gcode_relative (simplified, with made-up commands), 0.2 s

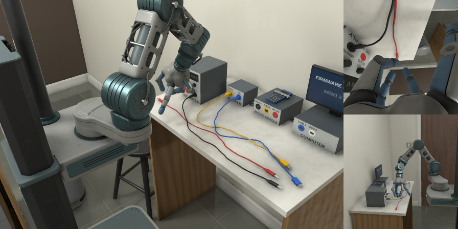R 416 115 94, -5 56 -82, -69 58 44, 18, tips 0 -18 157, 124 0 137, 0 18 158, -35 0 157. Base. Camera -217 -859 701, 47 71 -53, 81 -58 -5

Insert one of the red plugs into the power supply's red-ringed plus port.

G91 G1 X2.3 Y10.8 Z1.3 A-4.6 B-2.2 C6.2 S17.7
